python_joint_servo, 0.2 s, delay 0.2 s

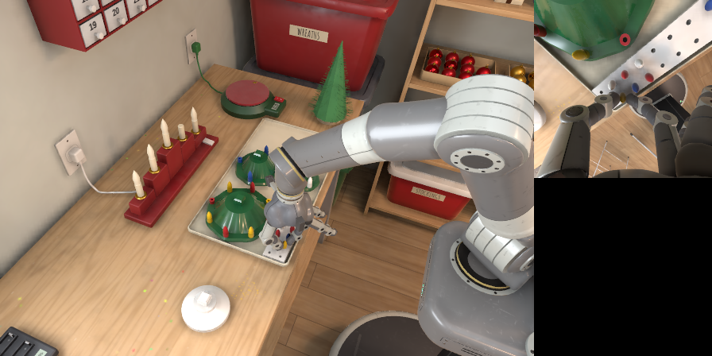R joints -51 31 -53 123 23 50 92, 496 42 47, 0 0 -100, -66 -75 0, 9, tips 0 -17 176, 30 125 157, 0 15 179, -30 122 159. Torso joints 743. Camera 322 626 896, 26 -65 -72, -92 -40 3
arm.servo_j([-0.887, 0.540, -0.921, 2.149, 0.409, 0.877, 1.610])
arm.gripper.move(0.009)
arm.move_thumb(0.000, -0.017, 0.176)
arm.move_index(0.030, 0.125, 0.157)
arm.move_middle(0.000, 0.015, 0.179)
arm.move_ring(-0.030, 0.122, 0.159)
torso.move(0.743)

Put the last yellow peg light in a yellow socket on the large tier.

arm.servo_j([-0.904, 0.525, -0.942, 2.145, 0.384, 0.897, 1.628])
arm.gripper.move(0.000)
arm.move_thumb(0.000, -0.011, 0.173)
arm.move_index(0.030, 0.115, 0.165)
arm.move_middle(0.000, 0.003, 0.173)
arm.move_ring(-0.030, 0.112, 0.167)
